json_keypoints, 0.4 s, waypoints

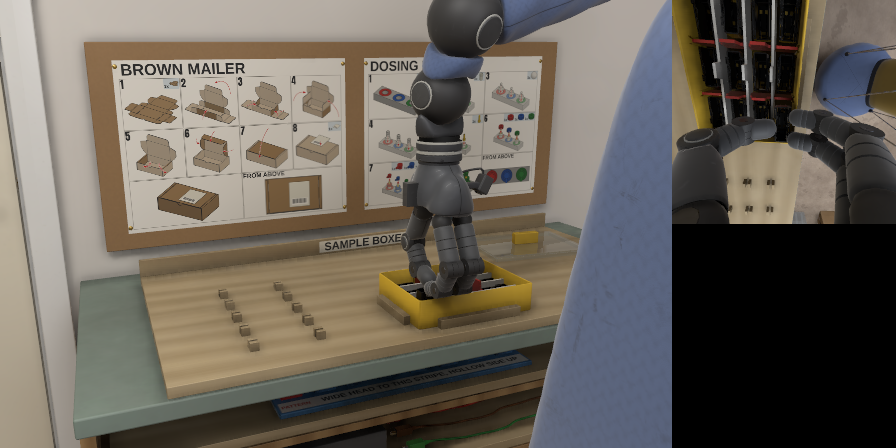R 545 -34 65, -1 0 -100, -100 6 1, 14, tips 0 -21 159, 15 15 161, -15 15 160. Base. Camera -125 426 364, 88 -41 -25, -42 -91 -1
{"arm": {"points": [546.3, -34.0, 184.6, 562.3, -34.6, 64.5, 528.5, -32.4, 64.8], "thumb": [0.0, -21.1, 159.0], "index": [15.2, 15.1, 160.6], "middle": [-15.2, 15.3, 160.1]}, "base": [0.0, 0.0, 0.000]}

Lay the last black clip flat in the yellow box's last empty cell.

{"arm": {"points": [547.3, -32.0, 198.0, 568.6, -33.0, 77.9, 524.1, -30.1, 78.2], "thumb": [0.0, -28.0, 158.9], "index": [15.2, 23.0, 160.5], "middle": [-15.2, 22.7, 160.0]}, "base": [0.1, -0.3, 0.001]}
